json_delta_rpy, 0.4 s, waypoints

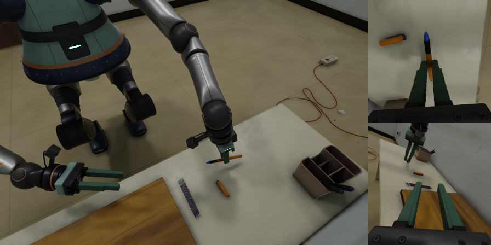R 545 -35 127, 50 86 -12, 83 -43 36, 32. L 603 289 54, 7 22 -97, -98 18 -3, 9. Camera 824 25 627, -56 30 -77, 48 87 -2

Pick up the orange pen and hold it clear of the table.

{"left": {"position": {"x": -10.9, "y": -42.7, "z": 18.5}, "rotation": {"roll": -17.4, "pitch": 6.6, "yaw": 24.5}, "grip": 0.00}}
